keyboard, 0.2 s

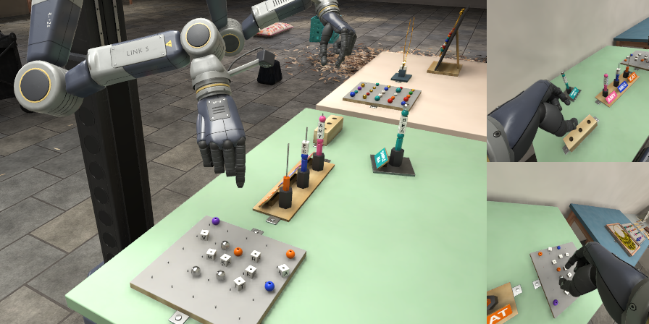R -8 355 625, 14 99 2, 15 0 -99, 12, tips 15 28 124, 15 66 125, 7 44 74, -10 40 66, -21 39 60. L 241 282 1130, -21 91 -36, -63 15 76, 18, tips 15 -23 124, 15 -71 126, 6 -43 74, -10 -40 66, -21 -39 59. Base. Camera 487, 0 47 88, 100 0 0

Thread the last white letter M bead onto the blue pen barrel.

R> a19 f20 s25 e8 L> x1
